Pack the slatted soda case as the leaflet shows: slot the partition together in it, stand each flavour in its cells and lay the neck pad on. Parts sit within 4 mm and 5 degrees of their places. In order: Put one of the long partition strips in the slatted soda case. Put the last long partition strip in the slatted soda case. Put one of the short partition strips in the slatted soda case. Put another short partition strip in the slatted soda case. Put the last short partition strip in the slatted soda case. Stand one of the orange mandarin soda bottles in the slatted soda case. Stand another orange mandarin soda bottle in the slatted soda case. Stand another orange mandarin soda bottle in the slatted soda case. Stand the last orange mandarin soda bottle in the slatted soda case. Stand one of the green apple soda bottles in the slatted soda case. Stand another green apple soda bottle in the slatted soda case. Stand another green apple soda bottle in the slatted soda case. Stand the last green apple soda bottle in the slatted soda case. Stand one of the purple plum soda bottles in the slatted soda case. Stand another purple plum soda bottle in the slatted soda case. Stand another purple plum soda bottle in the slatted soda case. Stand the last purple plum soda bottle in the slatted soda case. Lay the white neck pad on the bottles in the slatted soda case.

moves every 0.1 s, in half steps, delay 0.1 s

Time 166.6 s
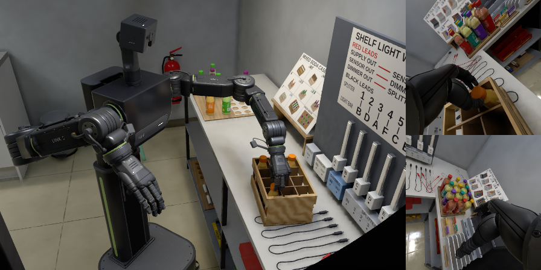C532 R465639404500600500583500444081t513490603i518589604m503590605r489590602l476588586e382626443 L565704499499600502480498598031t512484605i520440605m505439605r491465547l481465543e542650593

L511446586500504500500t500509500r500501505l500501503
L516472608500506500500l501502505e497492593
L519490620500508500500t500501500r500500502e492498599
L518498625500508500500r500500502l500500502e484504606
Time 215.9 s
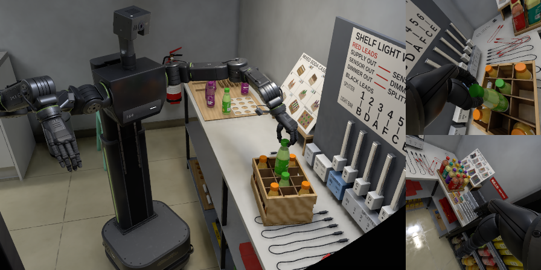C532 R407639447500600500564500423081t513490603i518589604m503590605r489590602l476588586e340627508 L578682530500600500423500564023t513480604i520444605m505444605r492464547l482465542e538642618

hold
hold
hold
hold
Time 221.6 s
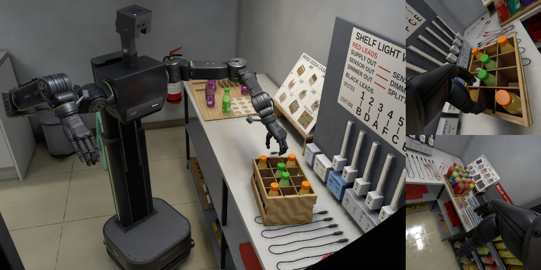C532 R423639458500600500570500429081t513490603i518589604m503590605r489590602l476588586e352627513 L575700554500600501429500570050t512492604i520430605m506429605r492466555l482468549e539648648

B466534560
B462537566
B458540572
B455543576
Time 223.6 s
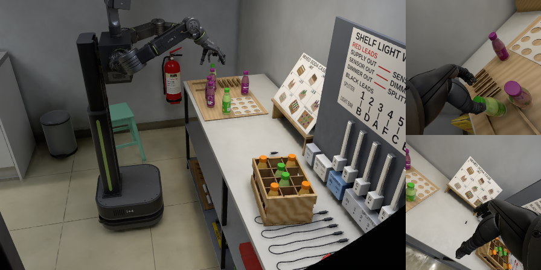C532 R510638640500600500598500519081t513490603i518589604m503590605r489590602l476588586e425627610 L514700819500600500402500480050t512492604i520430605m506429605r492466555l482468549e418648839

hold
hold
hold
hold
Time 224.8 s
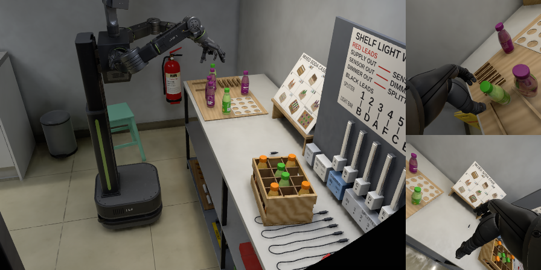C532 R510639644500600500598500521081t513490603i518589604m503590605r489590602l476588586e425627612 L512701823499600500402500478049t512492604i520430605m506429605r492466555l482468549e418649839

L523544490t500497500m500502500r499500500
L509544495t500492499i500505500m500504499r500500499l501499499
L501540498t500499500i500501500m500502500r500500499l501500501
L497526500t500501500m500501500r501500500
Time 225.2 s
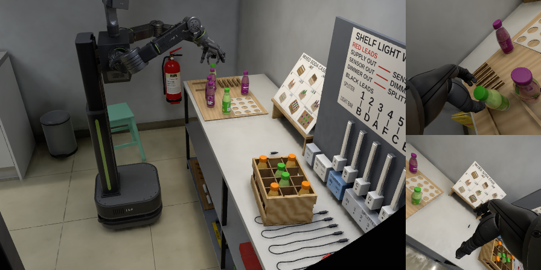C532 R510639644500600500598500521081t513490603i518589604m503590605r489590602l476588586e425627612 L516708821499600500402499478039t513485604i520434605m505433605r491466555l482467549e421652837

Li500498500r500500501l500500501
hold
hold
hold
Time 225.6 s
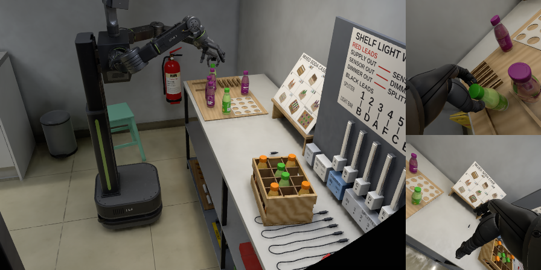C532 R510639644500600500598500521081t513490603i518589604m503590605r489590602l476588586e425627612 L516710821499600500402500478042t512488604i520433605m505433605r492466556l482467550e421653837

Lt500495500i500505500m500505500
hold
Lt500495500m500505500
Lt500496500i500505500m500505500
Lt500496500m500505500
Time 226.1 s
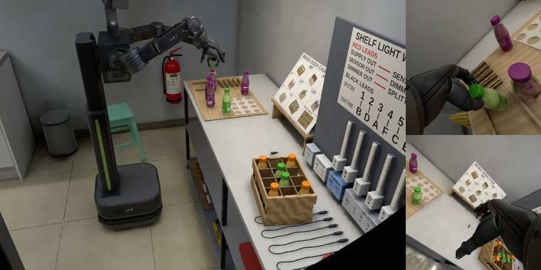C532 R510639644500600500598500521081t513490603i518589604m503590605r489590602l476588586e425627612 L516710821500600500402500478033t513483604i520438605m505438605r492466556l482467550e421653837

Lt500496500i500504500m500505500
Lt500496500i500504500m500505500
Lt500501500i500505500m500505500
Lt500498500i500501500m500501500
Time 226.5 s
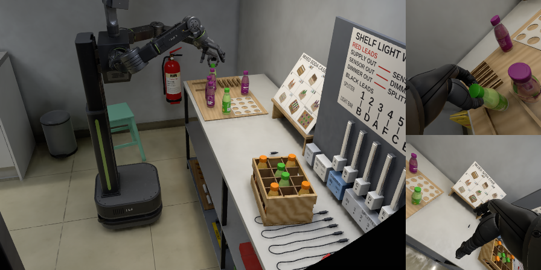C532 R510639644500600500598500521081t513490603i518589604m503590605r489590602l476588586e425627612 L516710821500600500402500478026t513481605i520442605m505443605r492466556l482467550e421653837

Lt501492498i500502499m500502499r500500499l500500499
L497500500t501485497i500503499m500503498r500500497l500500498
Lt501484496i499505498m500505497
Lt501486497i499506499m499506498l501500498
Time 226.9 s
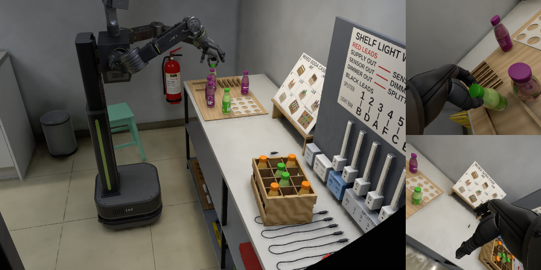C532 R510639644500600500598500521081t513490603i518589604m503590605r489590602l476588586e425627612 L516710821500600500402500478024t513480604i520442605m506444605r492466554l482467549e421653837

Li499507499m499507498r500500498l501499498
Lr500500498
Li499507498m500507498r500500498l500500498
hold
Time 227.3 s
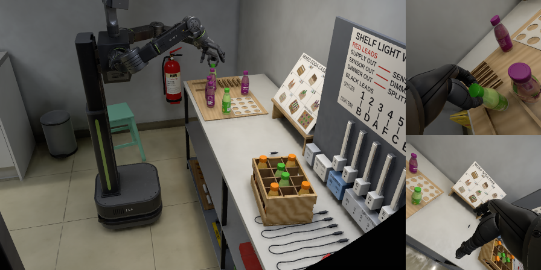C532 R510639644500600500598500521081t513490603i518589604m503590605r489590602l476588586e425627612 L516710821500600500402500478023t513480604i520443605m505444605r492466551l482466546e421653837

Lr500500498l500500498
hold
hold
L499500502r500499498l500499498
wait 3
L496480502r500499499
L497458500
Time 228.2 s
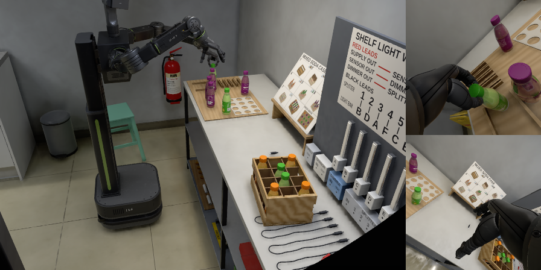C532 R510639644500600500598500521081t513490603i518589604m503590605r489590602l476588586e425627612 L516710821499600500402500478023t513480605i520443605m505444605r492465548l482465543e421653837

L497424500
L495398496498502499500e496454502
L494378495498504499500
L493372492500506500500
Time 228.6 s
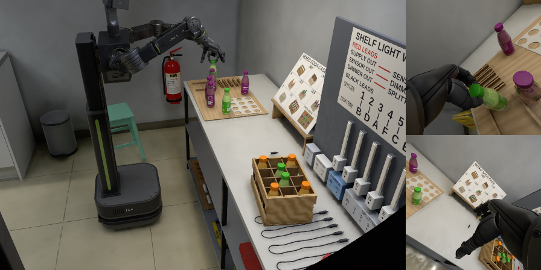C532 R510639644500600500598500521081t513490603i518589604m503590605r489590602l476588586e425627612 L516698821500600500402500478023t513480605i520443605m505444605r492465547l482465543e420647838

L494374488500508500500
L494378482500510500500
L492388475500514500500
L488402470500518500500e502460488
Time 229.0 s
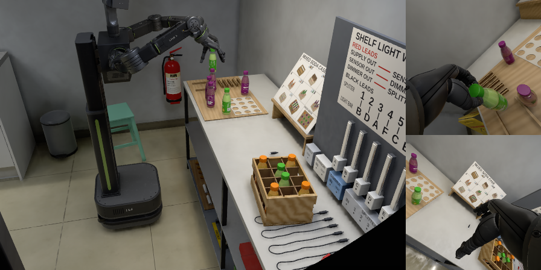C532 R510639644500600500598500521081t513490603i518589604m503590605r489590602l476588586e425627612 L515677819500600500401500483023t513480605i520443605m505444605r492465547l482465543e420639837

L487426469498520499500e502468491
L487452472498518499500
L491474482
L496488492500506500500
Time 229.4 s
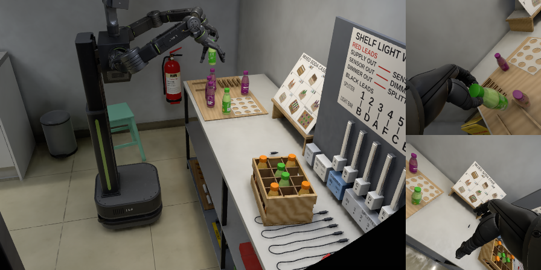C532 R510639643500600500598500521081t513490603i518589604m503590605r489590602l476588586e425627611 L514665813501600500400501494023t513480605i520443605m505444605r492465547l482465543e419635836

hold
L497498500
hold
hold
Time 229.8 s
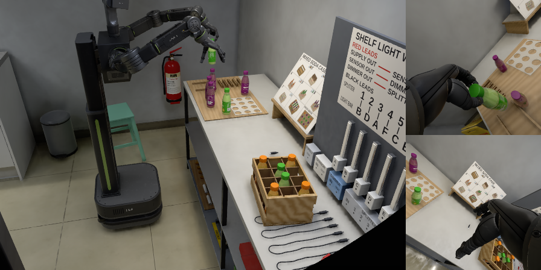C532 R510639644500600500598500521081t513490603i518589604m503590605r489590602l476588586e425627611 L514665813500600500400500496023t513480605i520443605m505444605r492465547l482465543e419635836

B503497495
B507492487
B512486478
B516480468
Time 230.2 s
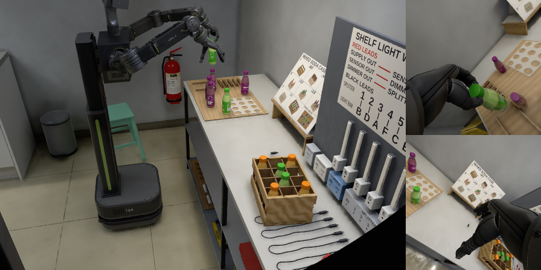C532 R510638640500600500598500519081t513490603i518589604m503590605r489590602l476588586e424627607 L517665809501600500400501498023t513480605i520443605m505444605r492465547l482465543e426635831

B521474459
B525468451
B529463443
B532458436
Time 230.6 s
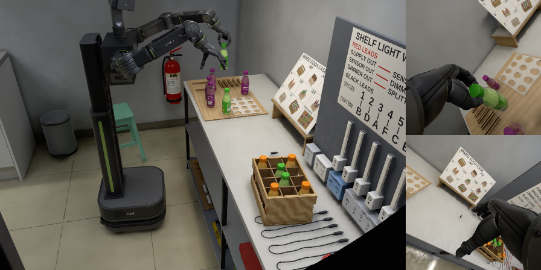C532 R510639612500600500600500506081t513490603i518589604m503590605r489590602l476588586e420627589 L538665779500600500401500511023t513480605i520443605m505444605r492465547l482465543e453635811

B535455430
B537451425
B539448420
B540446418
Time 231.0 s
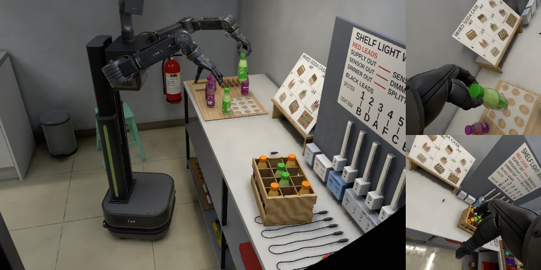C532 R502639568500600500599500485081t513490603i518589604m503590605r489590602l476588586e408627563 L564665725500600500405500531023t513480605i520443605m505444605r492465547l482465543e488635773

B541445416
B542444415
B541445415
B540446417
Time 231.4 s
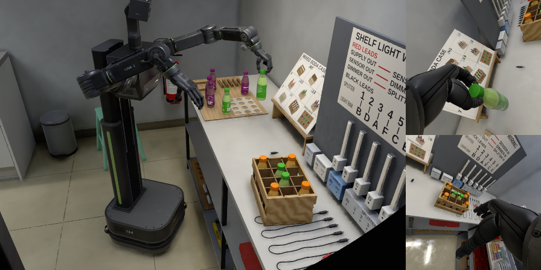C532 R480639519500600500592500462081t513490603i518589604m503590605r489590602l476588586e388627538 L579665656500600500415500553023t513480605i520443605m505444605r492465547l482465543e517635722

B539447420
B538450423
B536453427
B533457433
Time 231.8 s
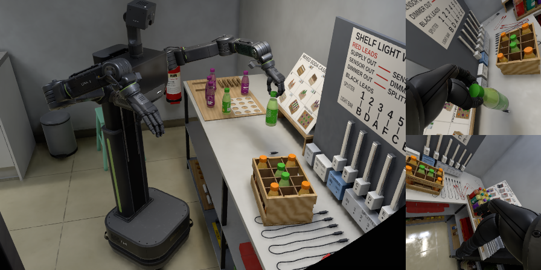C532 R449639479500600500581500442081t513490603i518589604m503590605r489590602l476588586e365627519 L577665589500600500430500571023t513480605i520443605m505444605r492465547l482465543e532635669

B530461440
B527466448
B523472456
Lt500486496r499499500 B518478464
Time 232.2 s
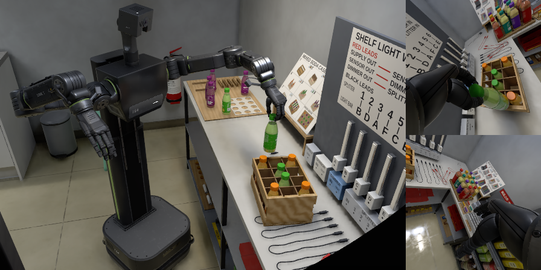C532 R421639455500600500570500429081t513490603i518589604m503590605r489590602l476588586e347627509 L566665542500600500443500582023t513480605i520443605m505444605r492465547l482465543e535635632

B514483473
B509489483
B504495492
hold
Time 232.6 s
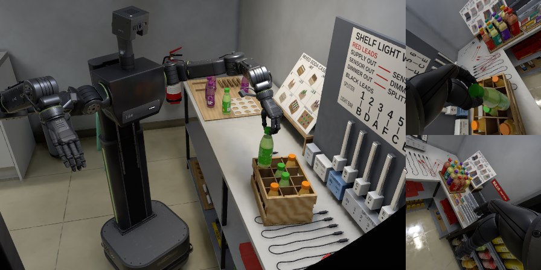C532 R409639446500600500565500424081t513490603i518589604m503590605r489590602l476588586e340627507 L559665523500600500449500586023t512479604i520443605m505444605r491464547l482465543e535635618

hold
hold
hold
hold
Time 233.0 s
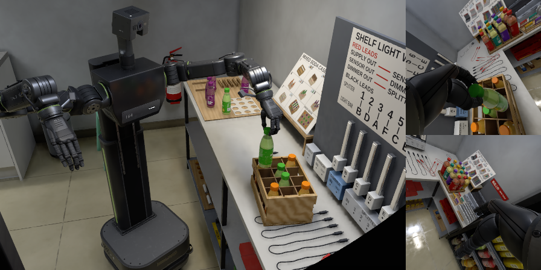C532 R409638447500600500565500424081t513490603i518589604m503590605r489590602l476588586e340627507 L560665524500600499449501586023t512479604i520443605m505444605r491464547l482465543e535635618

hold
hold
hold
hold
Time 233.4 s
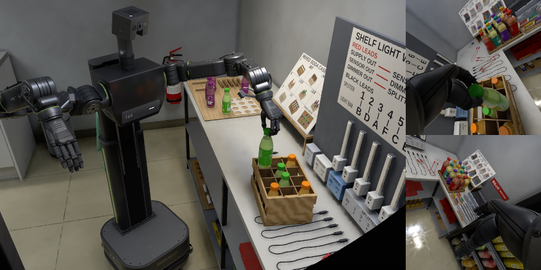C532 R409639447500600500565500424081t513490603i518589604m503590605r489590602l476588586e340627507 L559665524500600500449500586023t512479604i520443605m505444605r491464547l482465543e535635618

hold
hold
L506506512
L512514523
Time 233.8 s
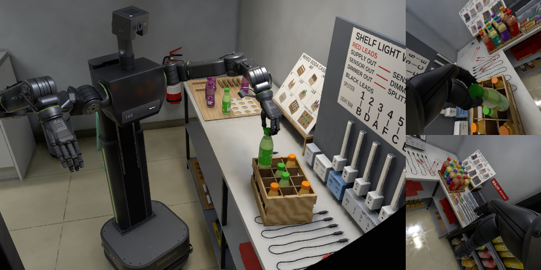C532 R409639447500600500565500424081t513490603i518589604m503590605r489590602l476588586e340627507 L559665524500600500449500586023t512479604i520443605m505444605r491464547l482465543e535635618

L517524529
L519530531
L514530521502500501500
L507526513
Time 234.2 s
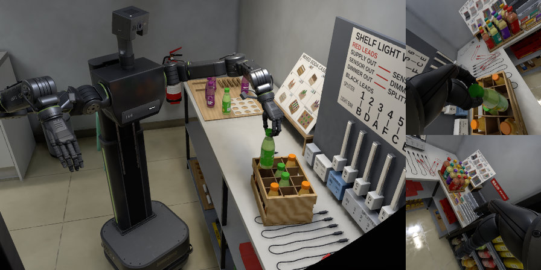C532 R409639447500600500565500424081t513490603i518589604m503590605r489590602l476588586e340627507 L562670528500600500449500586023t512479604i520443605m505444605r491464547l482465543e536638622

L501522506
L497526503
L499534502
L500540503t502487497m500507497
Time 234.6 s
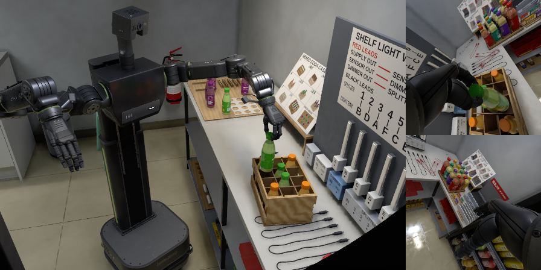C532 R409639447500600500565500424081t513490603i518589604m503590605r489590602l476588586e340627507 L563674529500600500449499586023t512479604i520443605m505444605r491464547l482465543e537640623

L500538503
L497534503
L497520503
hold
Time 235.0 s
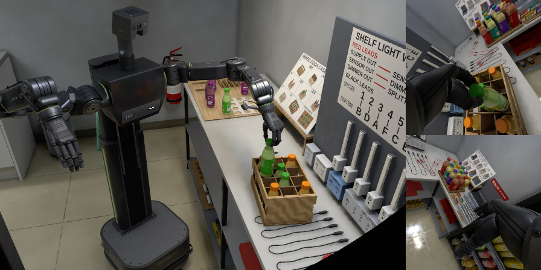C532 R409639447500600500565500424081t513490603i518589604m503590605r489590602l476588586e340627507 L563681529500600500449500586023t513480604i520443605m505445605r491464547l482465543e537643623

hold
hold
hold
L499524502
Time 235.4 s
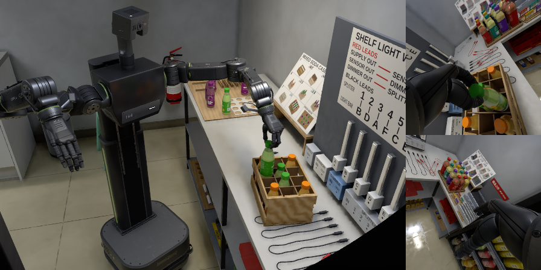C532 R409639447500600500565500424081t513490603i518589604m503590605r489590602l476588586e340627507 L563682529500600500449500586023t513480604i520443605m505445605r491464547l482465543e537643623

L499552502e501516496
L500584503e502528494
L500598503
L499602504
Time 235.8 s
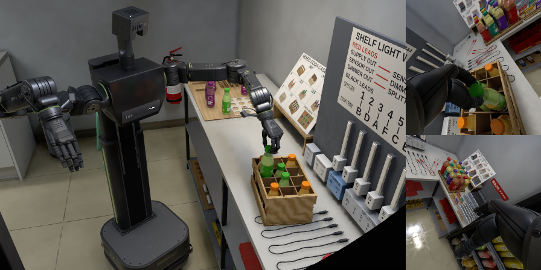C532 R409639447500600500565500424081t513490603i518589604m503590605r489590602l476588586e340627507 L563692528500600501449499586023t513480604i520443605m505445605r491464547l482465543e538647623

L499596504
L497576503498500499500
L497558503
L497532503
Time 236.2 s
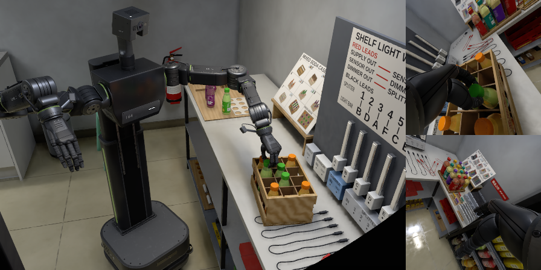C532 R409639447500600500565500424081t513490603i518589604m503590605r489590602l476588586e340627507 L563708529500600500449500586023t513480604i520443605m505445605r491464547l482465543e538654622

Lt500486496
hold
hold
hold
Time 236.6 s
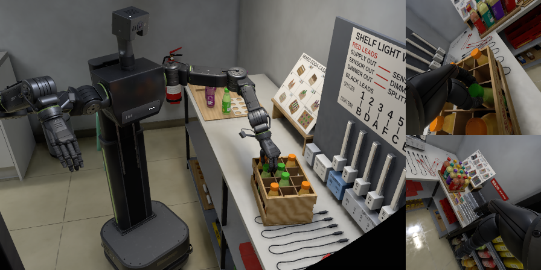C532 R408639447500600500565500424081t513490603i518589604m503590605r489590602l476588586e340627507 L563711529500600500449500586023t513479604i520443605m505444605r491464547l482465543e538654622

L500502503t500490498i499505499m500505498
Lt500497500i500502500m500502500
Lt500501500i500499500m500499500
Lt500501500i500499500
Lt500502500i500498500m500498500
Lt500502500i500498500m500498500
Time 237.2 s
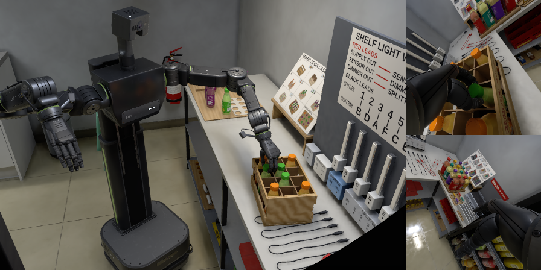C532 R409639447500600500565500424081t513490603i518589604m503590605r489590602l476588586e340627507 L563711529500600500449500586027t512482604i520441605m505443605r491464547l482465543e538655622

Lt500505500i500494500m500492500r500501501l500500501
Lt500510500i500489500m500488500r500500503l501502502
Lm500489500r500502505l500501504
Lr500501503l500501503
